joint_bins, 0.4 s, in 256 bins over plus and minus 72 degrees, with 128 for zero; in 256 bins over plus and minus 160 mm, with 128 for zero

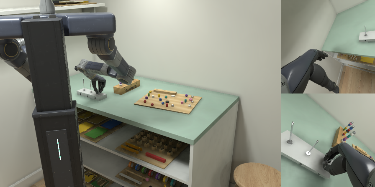R joints 31 46 -82 82 6 -91 94, 544 -178 52, 4 -1 -100, 70 -72 3, 8, tips 15 34 125, 24 58 126, 6 57 125, -10 42 58, -22 41 52. L joints -44 41 52 112 -24 -98 -24, 495 182 218, 0 0 -100, -100 0 0, 96, tips 15 12 123, 21 -106 124, 4 -106 125, -13 -107 122, -28 -104 102. Torso joints 633. Base. Camera -1185 -183 683, 92 -15 -36, -17 -99 -2

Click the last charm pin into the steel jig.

128 128 128 128 128 128 128 33 128 127 128 128 130 128 128 130 128 128 129 129 128 127 130 128 128 128 128 128 128 128 255 128 128 128 128 128 128 128 128 128 128 128 128 128 128 128 128 128 128 128
